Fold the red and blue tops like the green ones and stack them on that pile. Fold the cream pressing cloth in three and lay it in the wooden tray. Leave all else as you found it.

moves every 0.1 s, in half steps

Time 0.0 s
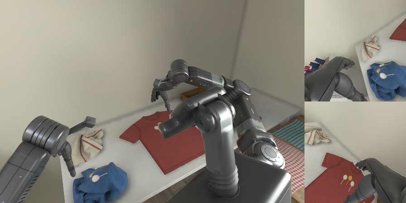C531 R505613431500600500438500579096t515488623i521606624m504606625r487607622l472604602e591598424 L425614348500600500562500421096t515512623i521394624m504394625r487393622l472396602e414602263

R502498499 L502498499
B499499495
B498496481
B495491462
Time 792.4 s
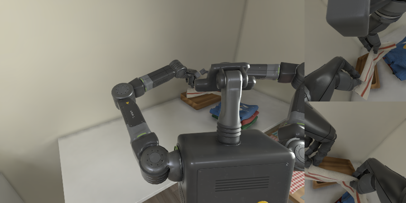C531 R587616485507594534520466592000t516536625i522551626m503550625r487547621l472549609e648574407 L555616486521594526440534427000t516462625i523450626m508450626r488453622l473452609e464593415

hold
hold
hold
R502498499
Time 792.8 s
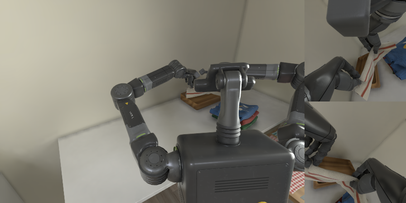C531 R586616485507594534520466592000t516536625i522551626m503550625r487547621l472549609e648574407 L555616486521594527441534427000t516462625i523450626m508450626r488453622l473452609e464593414

hold
hold
hold
R502498508502498499500 L501498506502498499500
R505498518502496499500 L505498513502496499500
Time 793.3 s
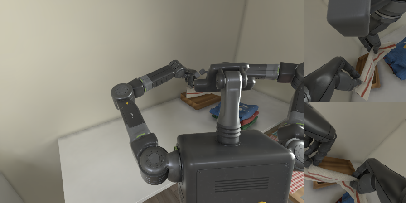C531 R587616486507594534519465592000t516536625i522551626m503550625r487547621l472549609e648574407 L555616486521594527441534427000t516462625i523450626m508450626r488453622l473452609e464593414

R507500526502494499500 L507500517502494499500
R508498527503492501500 L508498519502494499500
R508498527504492500500 L506498519504494498500
R507496530504492500500 L509498520504492498500
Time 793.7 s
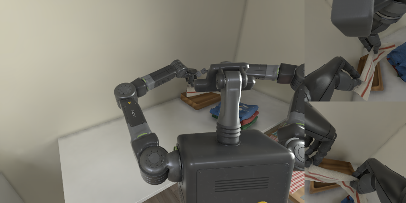C531 R588616491506593536515464592000t516536625i522551626m503550625r487547621l472549609e649577408 L556616490521593529444535425000t516462625i523450626m508450626r488453622l473452609e467593416

R508498532504492500500 L508498523504492498500
R508498536504490500500 L509498525504492498500
R509500538504490500500e499510507 L510500527505492497500
R510500540504490500500 L511500528505490497500
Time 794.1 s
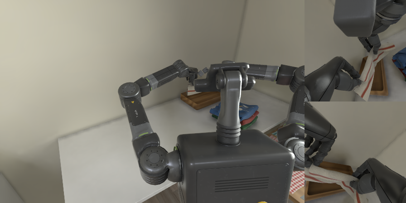C531 R590616499504592538509462592000t516536625i522551626m503550625r487547621l472549609e650579409 L558616496521593532449538423000t516462625i523450626m508450626r488453622l473452609e471593417

R511500542504490500500 L510500531505490497500
R511500546504488500500 L511500533503488496500
R512500548507488501500 L514500534505488497500
R513500550507488501500 L515500535507488496500
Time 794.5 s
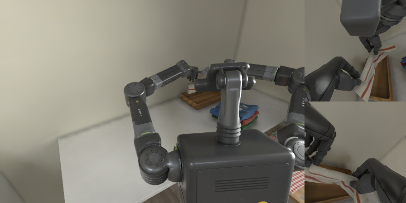C531 R592617507501592540503460591000t516536625i522551626m503550625r487547621l472549609e650582411 L561617502520592535455540420000t516462625i523450626m508450626r488453622l473452609e477594419

R513500550509486500500 L515502535508488498500
R512502552509486500500e491518516 L514504538507486496500e541504509
R511504553509486500500 L514504538507486496500
R511504553507488501500 L514504538507486496500
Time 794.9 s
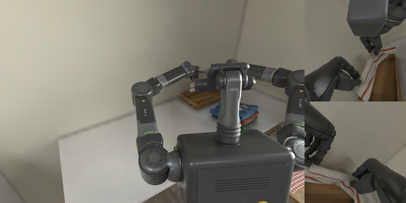C531 R595618519497589545494455589000t516536625i522551626m503550625r487547621l472549609e649586413 L564618511518589541464545419000t516462625i523450626m508450626r488453622l473452609e485595421

R510504552507488501500 L513504536508488498500
R509508550508488502500 L513508536508488498500
R510508547510488501500 L512508535508488498500
R509508545510488501500 L513510532508488498500
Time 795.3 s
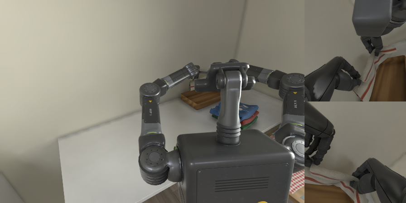C531 R597620529492587549487450586000t516536625i522551626m503550625r487547621l472549609e646591417 L567620519516587547471549418000t516462625i523450626m508450626r488453622l473452609e493597423

R507510542507490501500 L512510530508490498500
R506512540507492501500 L510512527508490498500
R504514537507492501500e471528522 L507514526507492496500
R505514534508492502500e473530521 L506514524507492496500
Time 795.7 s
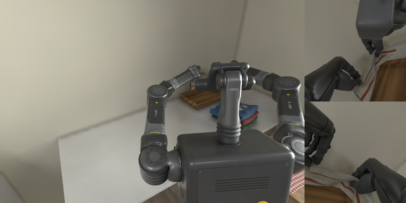C531 R598622538488584552482447583000t516536625i522551626m503550625r487547621l472549609e642596421 L569622525514584552477554419000t516462625i523450626m508450626r488453622l473452609e501601423

R505514529505492502500e472532520 L506514524506492499500
R503514526505494502500 L508514519506492499500
R502512524505494502500 L507514517506494499500
R501514522505494502500 L504516516504494500500
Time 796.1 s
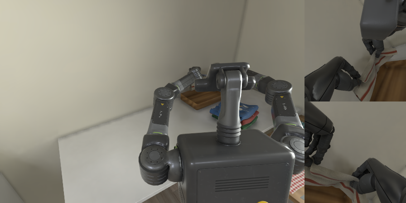C531 R599625544485582554479443580000t516536625i522551626m503550625r487547621l472549609e637602424 L571626530512582555482557420000t516462625i523450626m508450626r488453622l473452609e508604423

R501512522504494500500 L504514516504494498500
R501512518504494500500 L505512513504494498500
R500508509
hold
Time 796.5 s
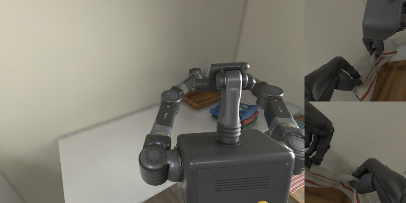C531 R600628549482581556476442578000t516536625i522551626m503550625r487547621l472549609e632609427 L572628533511581557485558420000t516462625i523450626m508450626r488453622l473452609e516607422

hold
hold
hold
hold
hold
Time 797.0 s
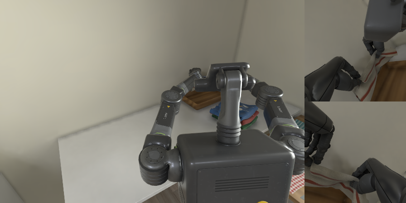C531 R600628549482581556476441577000t516536625i522551626m503550625r487547621l472549609e632609427 L572628533511581557485558420000t516462625i523450626m508450626r488453622l473452609e516607422

R497496490 L496498493
L495498491
hold
hold
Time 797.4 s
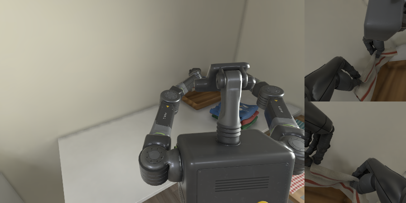C531 R600628549482581556476441577000t516536625i522551626m503550625r487547621l472549609e633608427 L572629533511581557485558420000t516462625i523450626m508450626r488453622l473452609e515607422

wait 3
R497504495 L495504496
R496510497 L496510497
R496516497499500498500 L495518498
R496516497 L496518497
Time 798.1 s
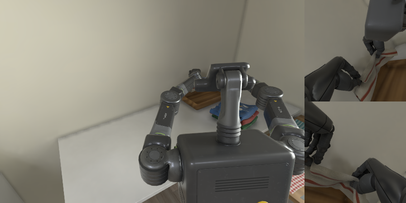C531 R600631549482581556476442578000t516536625i522551626m503550625r487547621l472549609e632610427 L572630533511581557485558420000t516462625i523450626m508450626r488453622l473452609e515608422

R496518497497500499500 L496520497
R495520496497500499500 L498520496502500499500
R495522496497500499500 L497522495
R497524495497502499500 L495524496
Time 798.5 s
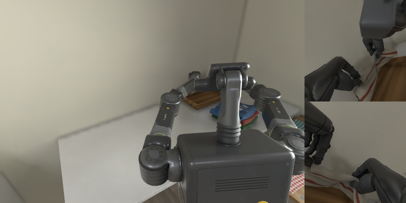C531 R599635549483582554475443579000t516536625i522551626m503550625r487547621l472549609e630612428 L572635534511581558485559421000t516462625i523450626m508450626r488453622l473452609e515611423

R497526495497502499500 L495528496
R497528495496500497500 L497530495
R497530495496500497500 L499530494
R498532492494500497500 L497532495498500501500
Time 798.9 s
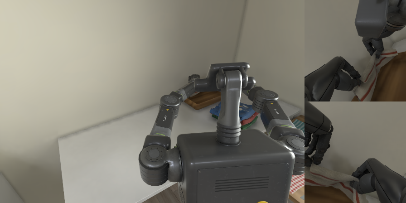C531 R599641549484584552475445580000t516536625i522551626m503550625r487547621l472549609e629615428 L572641534511581558485559421000t516462625i523450626m508450626r488453622l473452609e514614423

R500532491492500498500 L500534491496500502500
R501532488489500497500 L502534487494500501500
R501530486488500495500 L503534485494500501500
R503528485488500495500 L501530486492500502500
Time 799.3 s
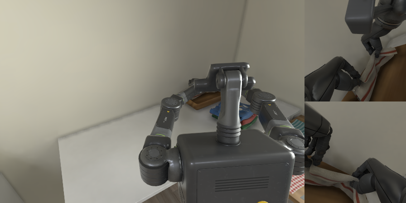C531 R600648549485587547475450583000t516536625i522551626m503550625r487547621l472549609e627617429 L572648533511583555484556419000t516462625i523450626m508450626r488453622l473452609e515617423

R505526484486500496500 L503528485490500503500
R506526481486500496500 L505526484489500501500
R506524481486500496500 L507524483489500501500
R506522481488500495500 L504522482491500500500
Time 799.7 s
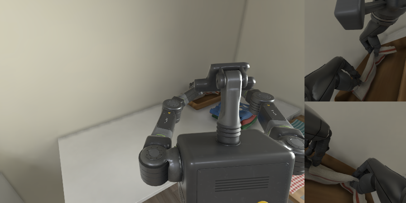C531 R602654546488592538473460588000t516536625i522551626m503550625r487547621l472549609e626618429 L574654530509587549484550415000t516462625i523450626m508450626r488453622l473452609e517619422

R502518483489500497500 L504520482491500500500
R502516483489500497500 L503518485489500501500
R503516485489500497500 L504514486490500503500
R505514484491500496500 L505514484490500503500
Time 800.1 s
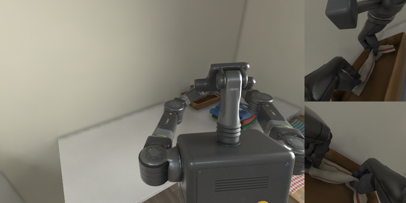C531 R602659544490594531472467590000t516536625i522551626m503550625r487547621l472549609e625618429 L575659528508590543483544412000t516462625i523450626m508450626r488453622l473452609e520620421

R506512485492500498500 L503512485492500502500
R503510485494500497500 L501510486492500502500
L499506489
R500500491497500499500
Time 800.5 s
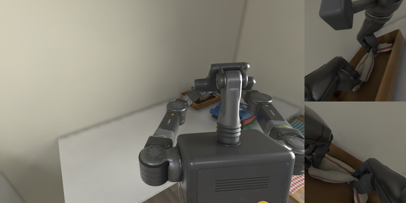C531 R604661542492596527472472592000t516536625i522551626m503550625r487547621l472549609e625619429 L576661526507592539482539410000t516462625i523450626m508450626r488453622l473452609e522621421

hold
hold
hold
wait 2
R498494492 L496494493
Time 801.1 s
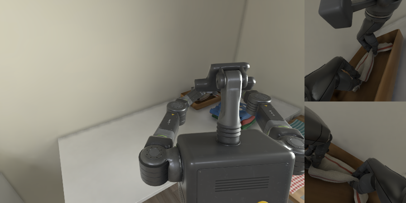C531 R604662542492596526472472592000t516536625i522551626m503550625r487547621l472549609e623619430 L576662526507592539482539410000t516462625i523450626m508450626r488453622l473452609e522621421

hold
hold
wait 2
R499498494 L496498493
R500500491 L498500492497500499500
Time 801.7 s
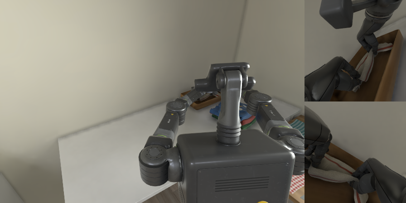C531 R604661542492596526472472592000t516536625i522551626m503550625r487547621l472549609e624619429 L576661526507592539482539410000t516462625i523450626m508450626r488453622l473452609e522621421

R500502491499500498500 L498504492
R501504490 L500506491497500499500
R499504489 L498506492497500499500
R499504489 L495504491496498500500
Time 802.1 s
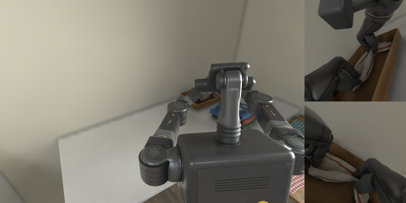C531 R604663541492596526471473592000t516536625i522551626m503550625r487547621l472549609e625619429 L576663526507593536483537409000t516462625i523450626m508450626r488453622l473452609e523622420

R500502491499500498500 L497502490
R500502491 L499502489
hold
hold
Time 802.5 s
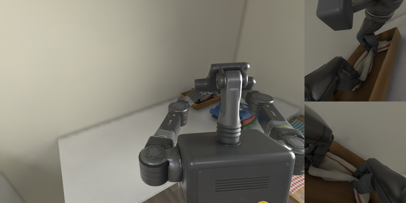C531 R604664541493596525471474592000t516536625i522551626m503550625r487547621l472549609e626619429 L576664525507593535483536408000t516462625i523450626m508450626r488453622l473452609e524622420

hold
R500496491t504537481 L495496491i496522489l500499500
R499496489t502526488i498487494m501497497r499507501l499506501e504494500 L496496488t502472487i497512495m497505496r499494501l498494501
R501494488t500503497i499508500m501512500r499518502l498513501e508492498 L495494487t500497497i499493500m497491499r499487501l498486501
R500494487500500500500t499486500i500519500m501520500r500519500l500524500e511494499 L493494488t500514499i499482501m498483500r499477501l499477501
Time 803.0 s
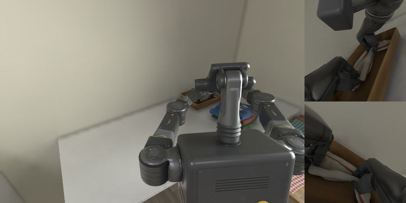C531 R604664540493596525471474592000t516538624i523553626m504553625r487554622l471555610e628618429 L576664524507593535483536408000t515461624i521447626m505447626r487447622l471446610e522622421

R502496487t499482501i499521500r500518499l501519499 L493494488t500520500i500479499m499479500r500483500l501481500
R501496488t499482501i499517499m500513500r501510499 L496494488t500520501i500483499m499486500r501491499
R501494488t500493500i499506499r501507500l501504499 L498494488t500508500i500492499m499493499r501494499l501495499
R500492487 L496494488i500499500
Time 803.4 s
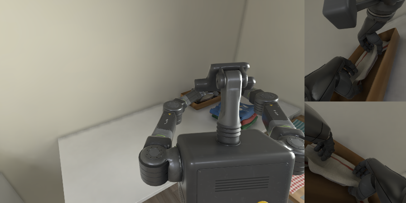C531 R605663539493597525471474592037t515521624i521573625m504572625r487571622l472574609e631617428 L576663523507593536483536408037t515480624i521427625m504428625r488430622l472427610e518621422

R500494487 L496494488
R499494489t500501500 L496494488
R501496490m500499500 L496496488
R499494489 L495496491
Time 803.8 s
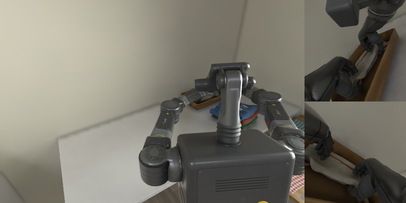C531 R605663537493597525471474592037t515521624i521573625m504573625r488573622l472574609e634616427 L576663522507593536483536408036t515479624i521428626m504428625r488427622l472425609e515621423

R499496489 L497496490
R500494491
hold
L497496495
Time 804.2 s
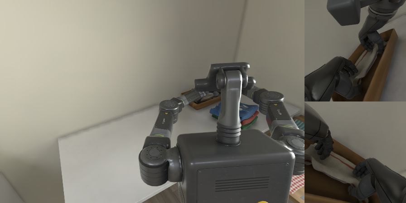C531 R606663536493597525471474592036t515521624i521573625m504572625r488573622l472574609e636615426 L576662521507593536483536408036t515479624i521428626m504428625r488427622l472425609e514620423

hold
hold
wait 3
R496498497 L499498498
hold
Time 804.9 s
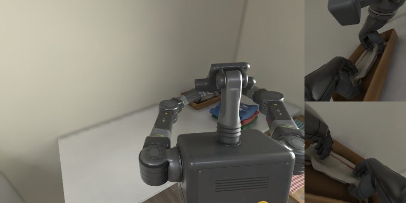C531 R606663536493597525471474592036t515521624i521573625m504572625r488573622l472574609e635615426 L576662521507593536483536408036t515479624i521428626m504428625r488427622l472425609e513620423

hold
L498498496
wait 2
R498486496 L498488496
R498476496 L498476496
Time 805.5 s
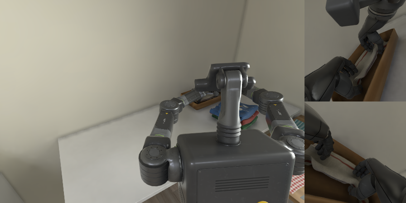C531 R605663537493597525471474592036t515521624i521573625m504572625r488573622l472574609e635615426 L576662521507593535483536408036t515479624i521428626m504428625r488427622l472425609e514620423

R496464497501500502500 L496466497498502501500
R496462497 L495462496
R497458499503500501500 L495458498
R496456502504500500500 L495456498500498500500
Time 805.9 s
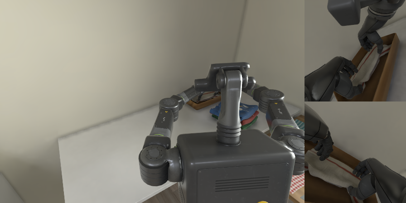C531 R605656537492596526472473592036t515521624i521573625m504572625r488573622l472574609e635613426 L576656521507594535482535408036t515479624i521428626m504428625r488427622l472425609e514617423

R500452504507500501500 L490454499497496499500
R506452506508500502500 L487452498496492500500
R510454510509500504500 L480454497496490500500
R515458515509500504500 L477458495496492502500
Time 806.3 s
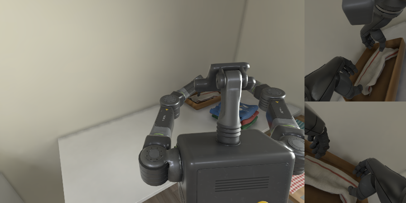C531 R606648539491595530472469591036t515521624i521573625m504572625r488573622l472574609e635611426 L574648522505594533486533407036t515479624i521428626m504428625r488427622l472425609e515613423

R516462516511500503500 L470462496498492501500e489476501
R513468516508500502500 L470468496497494499500e489478501
R515472515507500501500 L472472495497494499500
R513476511505500502500 L477476495
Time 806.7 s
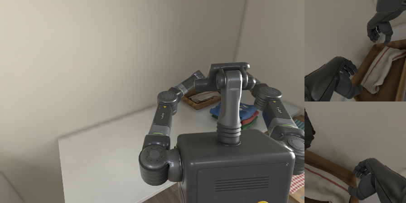C531 R609642543489593535472463589036t515521624i521573625m504572625r488573622l472574609e630610428 L569642522504595531490531406036t515479624i521428626m504428625r488427622l472425609e512608423

R506486503 L485484494498498501500
R501494497 L491492496498498501500
R499496494502502499500
hold
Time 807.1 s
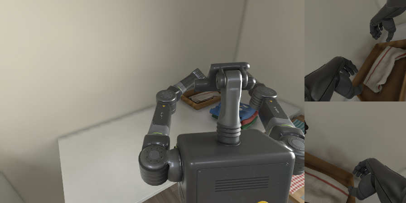C531 R611640545488592537473461588036t515521624i521573625m504572625r488573622l472574609e626610429 L567640521503595530492530405036t515479624i521428626m504428625r488427622l472425609e511607423

R499496494
hold
L498498496
hold
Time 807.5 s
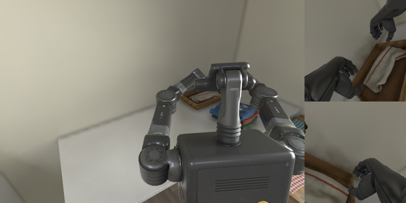C531 R611640545489592537473461588036t515521624i521573625m504572625r488573622l472574609e627610429 L567640521503595530492530405036t515479624i521428626m504428625r488427622l472425609e511607423

hold
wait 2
R497496490
hold
R499496489
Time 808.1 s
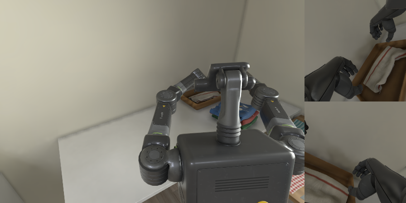C531 R611640545489592537473461588036t515521624i521573625m504572625r488573622l472574609e628610428 L567640521503595530492530405036t515479624i521428626m504428625r488427622l472425609e511607423

hold
hold
hold
R495502491499500498500t500499500m500501500l500501500 L504502500502500499500t500504500i500495500m500496500r500496500l500495500
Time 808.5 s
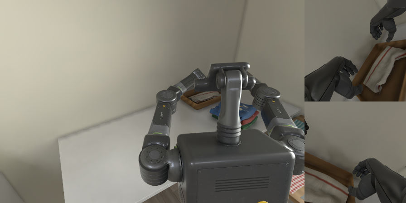C531 R611640545488592537473461588036t515521624i521573625m504572625r488573622l472574609e629610428 L567640521503595530492530405036t515479624i521428626m504428625r488427622l472425609e511607423

R493506488498500496500 L514506504504500500500
R494512485499500494500 L522512506506502499500m500496500
R493514483498500492500 L523514508506502499500
R492518481497500490500 L524516510508502498500
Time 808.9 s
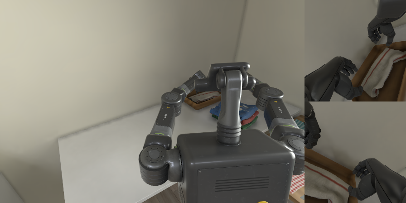C531 R610643543492593536472463589037t515521624i521573625m504573625r488573622l472575609e632610427 L571642524503594533491533406045t515483624i521423626m504423625r488423622l472421609e517609422

R489520483495500491500 L524518510509502500500
R491524484497500490500e503498501 L520524507509502500500
R492528486497498490500 L516528505511502499500
R494530489498500492500 L509532500508502498500
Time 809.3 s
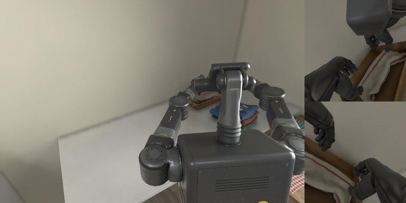C531 R609648541498594534469467589037t515521624i521573625m504573625r488573622l472575609e634610426 L576648526504592539490539409045t515483624i521423626m504423625r488423622l472421609e525613420

R494532494497500495500 L503534496506502499500
R495532496498500496500 L499532494
R497530495 L497532495
R499530494 L497530495
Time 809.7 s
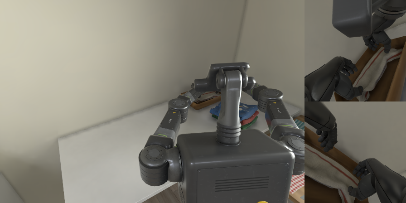C531 R609655541500595533468469590037t515521624i521573625m504573625r488573622l472575609e634612427 L576655527505591540489541409045t515483624i521423626m504423625r488423622l472421609e524617420

R499528494 L497528495
R498524496 L496524493
R497520495 L496520493
R497512495 L494512494
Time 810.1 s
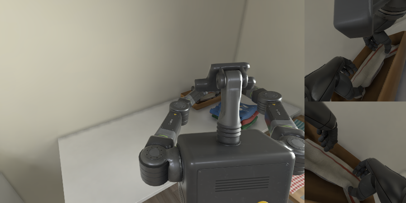C531 R609660541500595533469469590037t515521624i521573625m504573625r488573622l472575609e634615427 L576659527505591541489541409045t515483624i521423626m504423625r488423622l472421609e525620420

hold
hold
hold
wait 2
R498496496 L495496491
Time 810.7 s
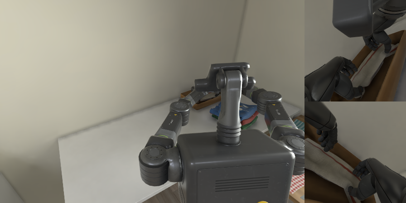C531 R609661541500595533468469590037t515521624i521573625m504573625r488573622l472575609e634616427 L576660527505591540489541409045t515483624i521423626m504423625r488423622l472421609e526621419

hold
hold
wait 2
R500498496 L496498493
R500500496 L496500493
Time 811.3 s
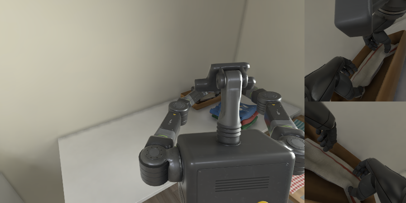C531 R609661541500595533468469590037t515521624i521573625m504573625r488573622l472575609e633616427 L576660526505591540489541409045t515483624i521423626m504423625r488423622l472421609e524621420

R499504494 L496502493
R499504494 L497504495
R501504493 L497504495
R501504493 L496504493
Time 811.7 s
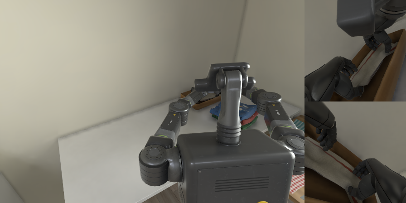C531 R610662541500595533469469590037t515521624i521573625m504573625r488573622l472575609e634617427 L576661526505591540489541409045t515483624i521423626m504423625r488423622l472421609e525621420

hold
hold
hold
hold
R498498496 L497498495
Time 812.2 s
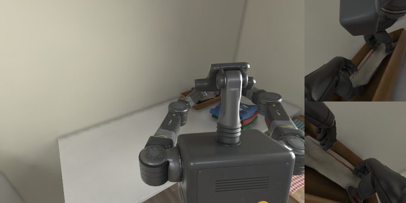C531 R610663540500595533468469590037t515521624i521573625m504573625r488573622l472575609e634617427 L576662526505591540489541409045t515483624i521423626m504423625r488423622l472421609e524622420

hold
R498500496
hold
R497500495
hold
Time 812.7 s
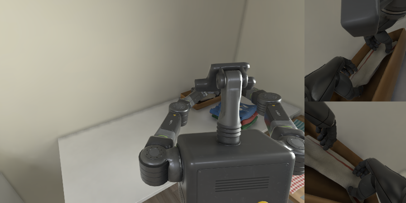C531 R610663541500595533469469590037t515521624i521573625m504573625r488573622l472575609e634617427 L576662526505591540489541409045t515483624i521423626m504423625r488423622l472421609e525622420

R498500496 L497498495
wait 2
Rt500500501
hold
Rt500499501
hold
